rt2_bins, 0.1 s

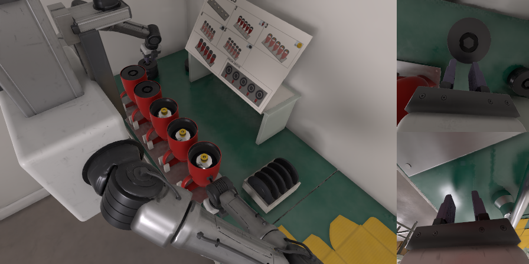R 280 -240 801, 0 0 -100, 99 -15 0, 36. L 494 620 905, -7 37 -93, 100 0 -7, 28. Base. Camera 19 -471 1691, 38 50 -78, 80 -59 0

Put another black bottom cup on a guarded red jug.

0 128 128 128 128 128 128 157 130 131 125 131 125 136 178 128 128 128
